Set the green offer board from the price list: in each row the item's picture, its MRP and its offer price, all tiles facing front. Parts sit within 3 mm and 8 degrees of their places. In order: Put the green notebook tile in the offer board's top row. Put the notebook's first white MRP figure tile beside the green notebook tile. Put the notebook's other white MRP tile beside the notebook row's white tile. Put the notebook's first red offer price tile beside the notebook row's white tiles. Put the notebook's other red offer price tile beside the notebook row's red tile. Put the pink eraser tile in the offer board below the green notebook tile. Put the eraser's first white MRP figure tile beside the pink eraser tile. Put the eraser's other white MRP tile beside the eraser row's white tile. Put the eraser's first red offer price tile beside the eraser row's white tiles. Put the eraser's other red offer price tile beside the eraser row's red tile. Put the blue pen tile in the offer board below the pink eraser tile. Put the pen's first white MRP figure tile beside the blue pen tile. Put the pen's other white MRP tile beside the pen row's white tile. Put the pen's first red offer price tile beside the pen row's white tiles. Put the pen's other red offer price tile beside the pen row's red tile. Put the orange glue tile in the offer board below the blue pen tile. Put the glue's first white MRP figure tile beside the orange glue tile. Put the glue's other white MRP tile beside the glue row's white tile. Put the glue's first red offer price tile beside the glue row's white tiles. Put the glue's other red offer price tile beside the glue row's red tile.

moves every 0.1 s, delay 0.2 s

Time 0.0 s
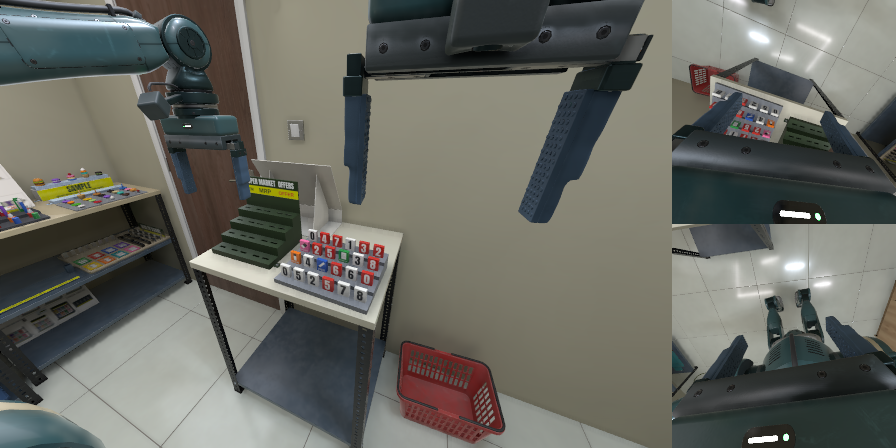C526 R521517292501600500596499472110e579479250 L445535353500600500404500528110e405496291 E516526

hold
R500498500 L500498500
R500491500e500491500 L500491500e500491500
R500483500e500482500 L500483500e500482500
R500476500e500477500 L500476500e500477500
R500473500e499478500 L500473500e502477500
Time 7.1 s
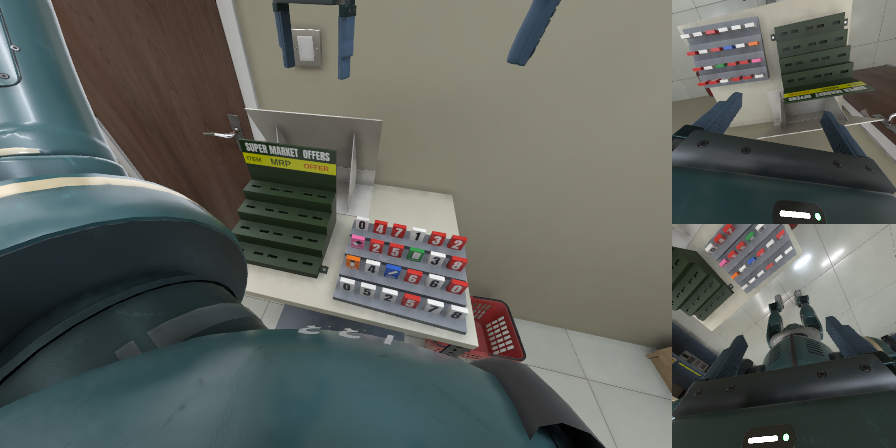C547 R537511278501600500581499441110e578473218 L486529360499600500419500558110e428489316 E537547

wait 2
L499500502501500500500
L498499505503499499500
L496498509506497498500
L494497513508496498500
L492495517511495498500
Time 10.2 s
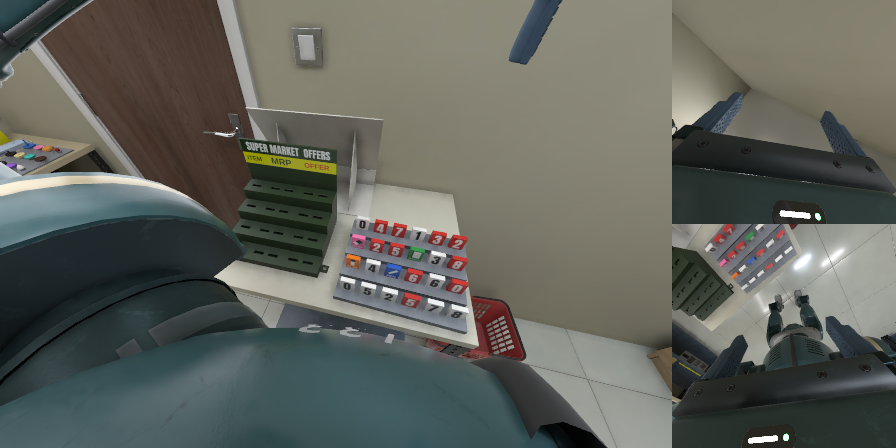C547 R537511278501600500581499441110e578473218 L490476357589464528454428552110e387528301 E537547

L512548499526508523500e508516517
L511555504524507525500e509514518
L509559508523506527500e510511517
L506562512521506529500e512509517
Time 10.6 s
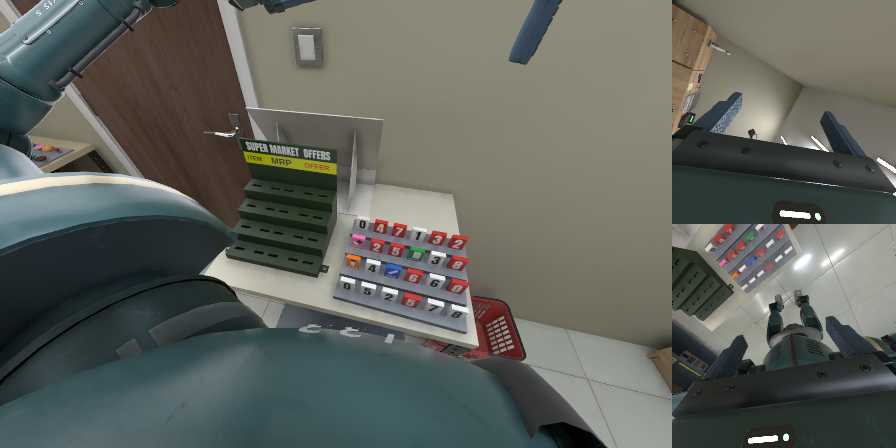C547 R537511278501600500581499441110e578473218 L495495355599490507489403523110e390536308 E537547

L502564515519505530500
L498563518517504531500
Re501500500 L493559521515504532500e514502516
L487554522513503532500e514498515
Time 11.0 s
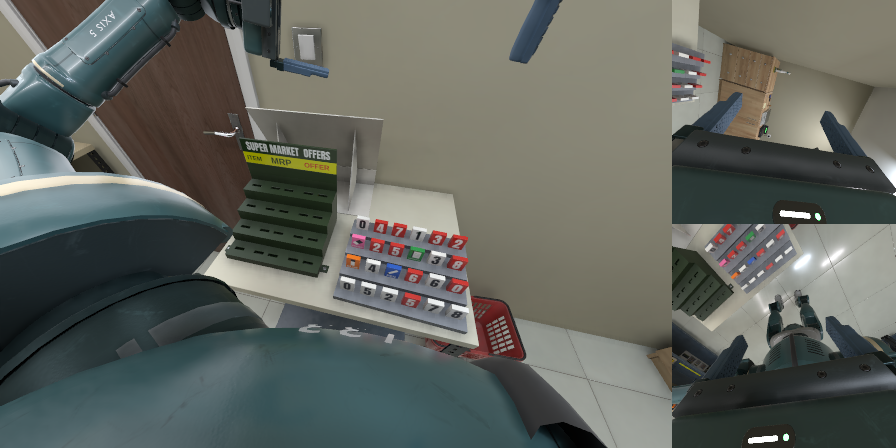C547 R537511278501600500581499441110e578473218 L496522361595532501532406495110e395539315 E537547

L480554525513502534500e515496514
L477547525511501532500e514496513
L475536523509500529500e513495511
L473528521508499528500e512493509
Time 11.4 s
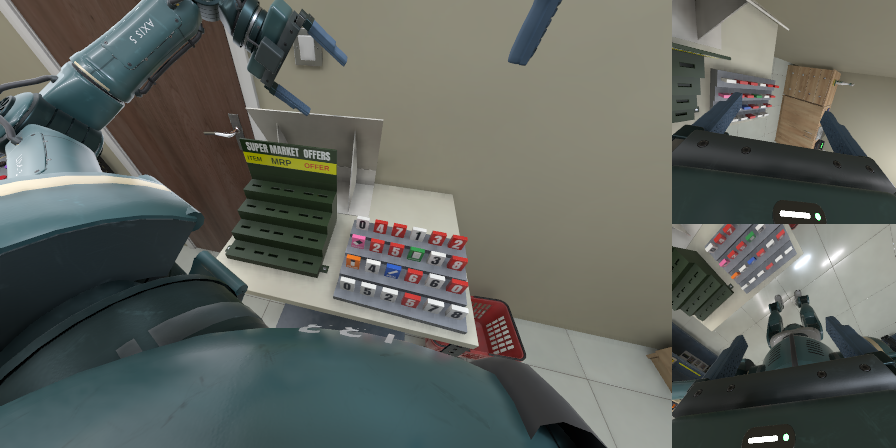C547 R537511278501600500581499441110e578473218 L488543370571570507570432479110e400538320 E537547

L471521520506498526500e511494509
L471515518505498524500e510492507
L472511516504498522500
L475506513504497519500
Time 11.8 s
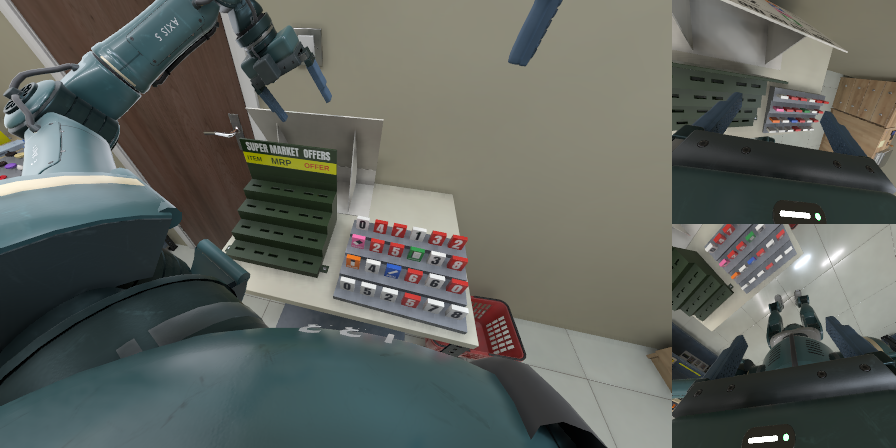C547 R537511278501600500581499441110e578473218 L476553379539591515590465475110e405535324 E537547

L477503511504497516500
L480501509503497514500
L483500507502497512500e504493502
L487499505501498509500
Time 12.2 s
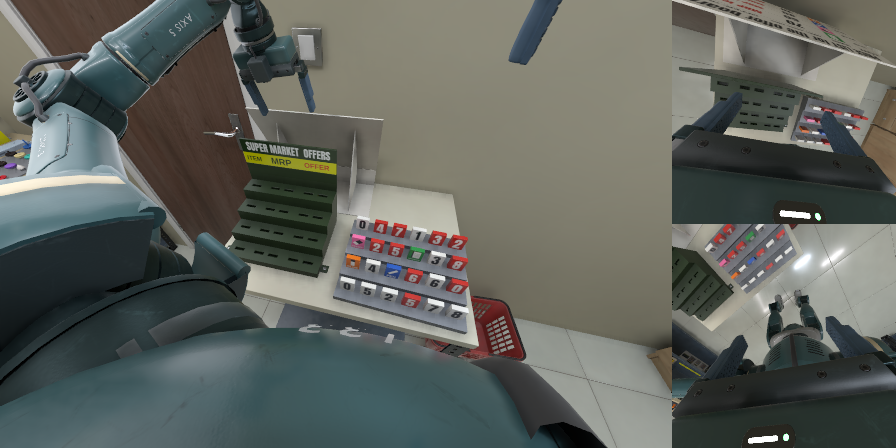C547 R537511278501600500581499441110e578473218 L467555383517596520597488477110e407534326 E537547

L492498503501498506500
L496500501
L498500501
hold
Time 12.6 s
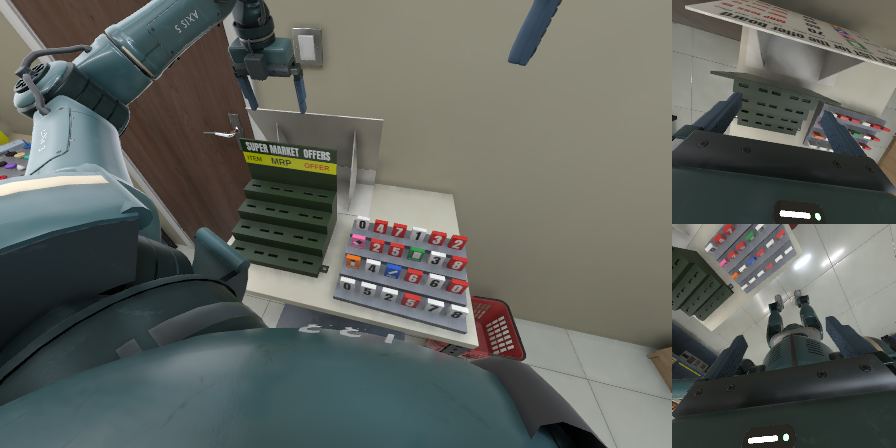C547 R537511278501600500581499441110e578473218 L462554385505597522598500480110e409532327 E537547

hold
hold
L502500505
L503501511
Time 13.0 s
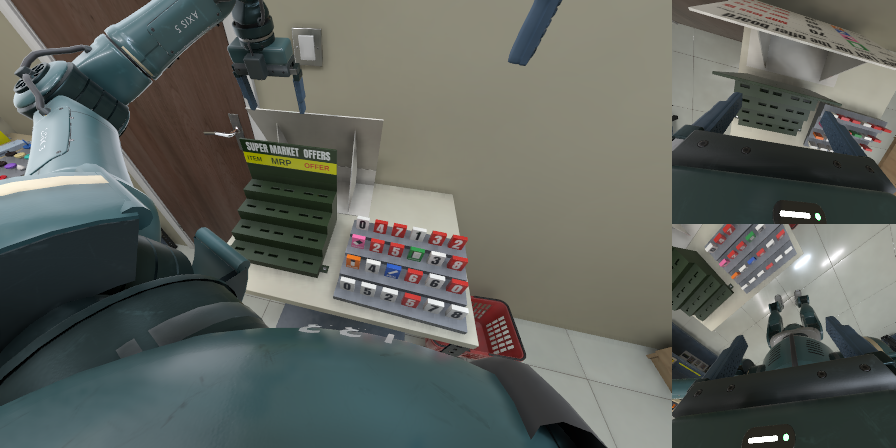C547 R537511278501600500581499441110e578473218 L462554385505597522598500480110e409532327 E537547

L506502521
L509503531
L511504540500501501500
L512506545
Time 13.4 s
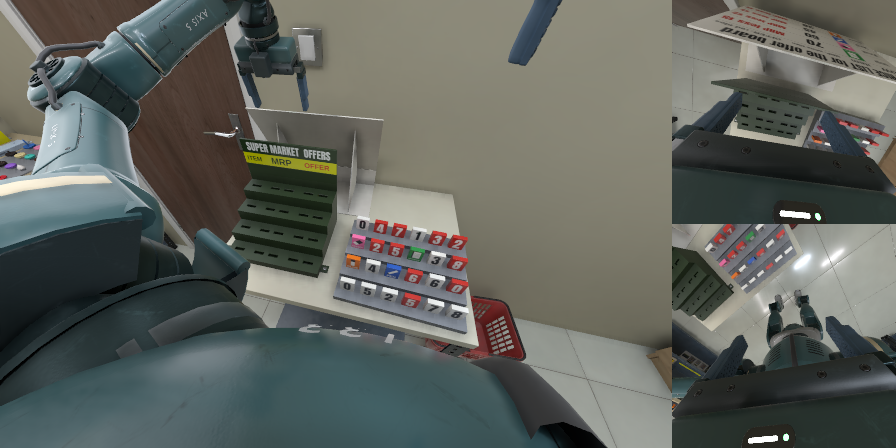C547 R537511278501600500581499441110e578473218 L464555393505598522598499480110e415530330 E537547

L512510545
L510513542
L508515534
L506514525501501500500
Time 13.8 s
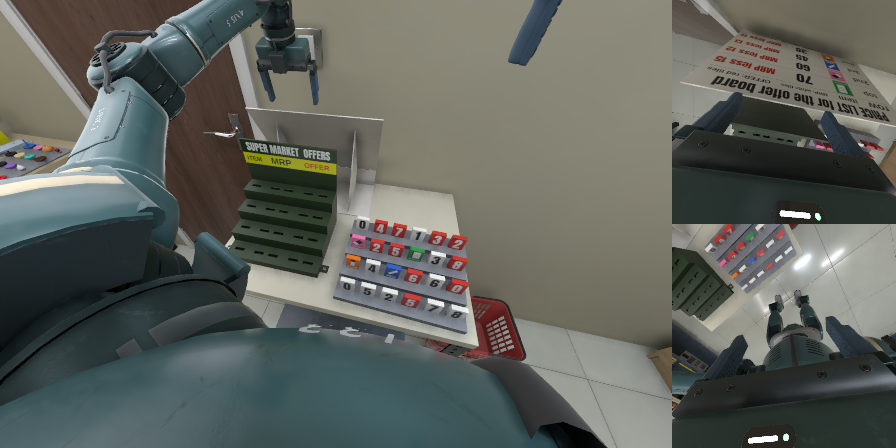C547 R537511278501600500581499441110e578473218 L468559412504598521598500479110e431528338 E537547

L504511517
L502507510
L501503504
L500501502
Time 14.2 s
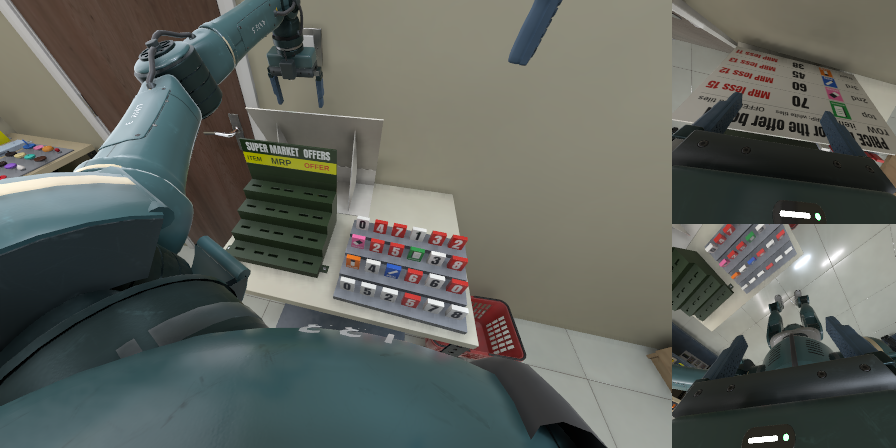C547 R537511278501600500581499441110e578473218 L470563420504598522598500478110e441528340 E537547

hold
hold
hold
L501493499500500500460
L502487497500500500460
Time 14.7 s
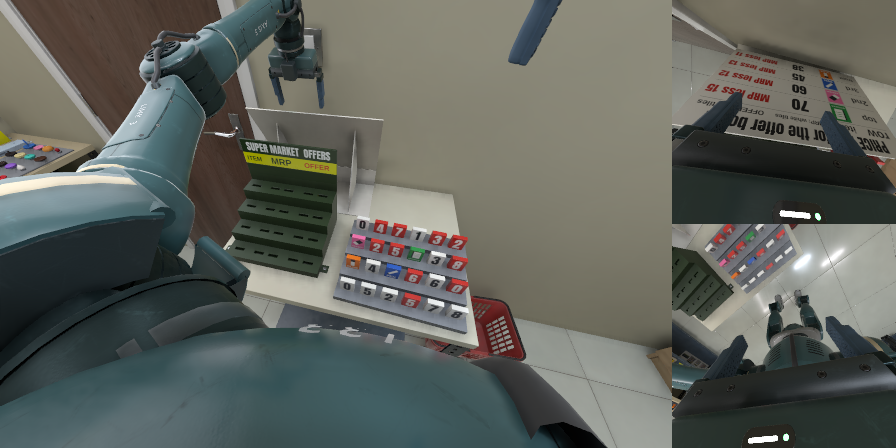C547 R537511278501600500581499441110e578473218 L470564420504597522598501478110e441528340 E537547

L508482491501500499460
L514482484501500500460
L522490474500500500460
L530501466500500500461e482502496
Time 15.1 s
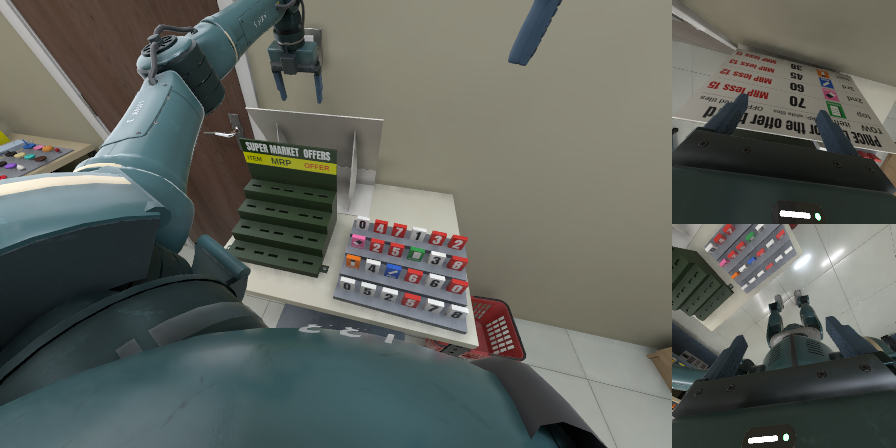C547 R537511278501600500581499441110e578473218 L472558418505597523598500479086e439526339 E537547

L534512461501501500500e482505497
L535518460501501499500
L535523460
L535524461500501499500
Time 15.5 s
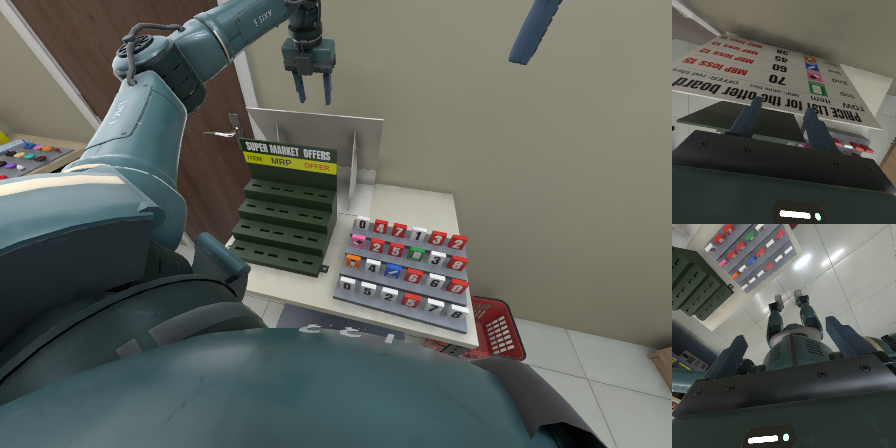C547 R537511278501600500581499441110e578473218 L485559403505597524597501478050e432528338 E537547

L536524461501501499500
L535523461
L535523460501501499500
L535524460
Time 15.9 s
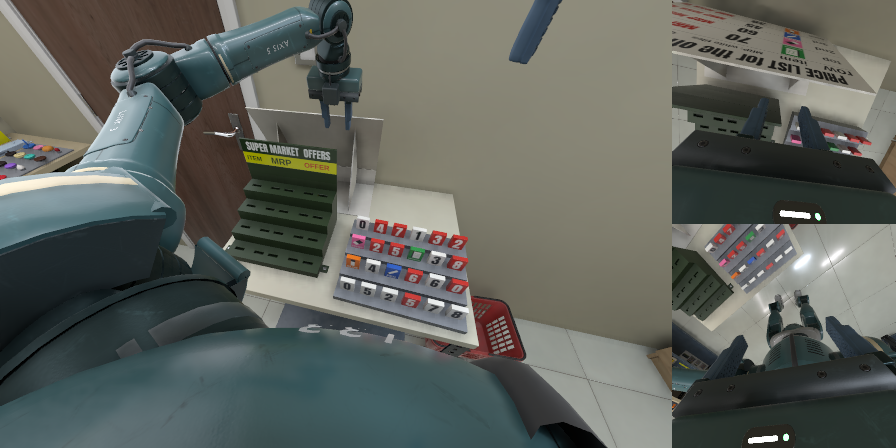C547 R537511278501600500581499441110e578473218 L500569387506596526597500477043e432532338 E537547

L535523461501501500500e519503505
L535523461501501500500e523502505
L535523461501501499500e525502504
L535524461e528505504
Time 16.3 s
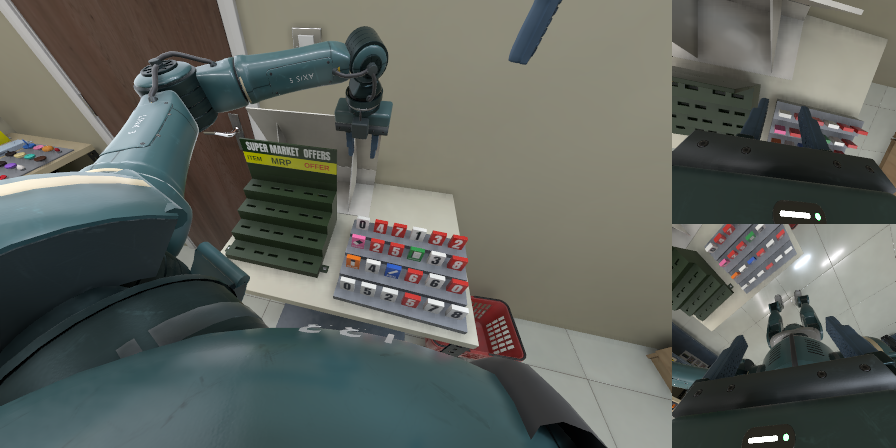C547 R537511278501600500581499441110e578473218 L516579370506596528597501476043e440533341 E537547

L535523461501501499500e532509504
Re500497499 L535523461e536509502
L534526462e538510500
L533529464501501500500e539512498
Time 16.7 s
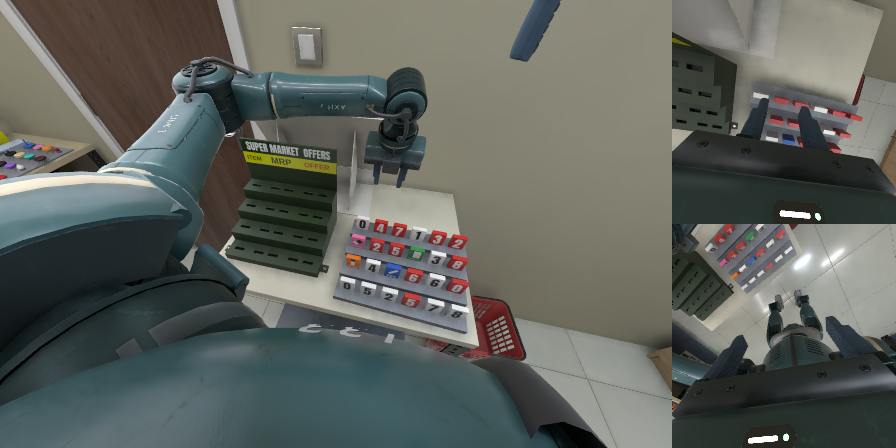C547 R537511278501600500581499441110e578472218 L531589354508595529597500475043e453536342 E537547

L530533467
L525536471
L518536480501500499500
L511532488
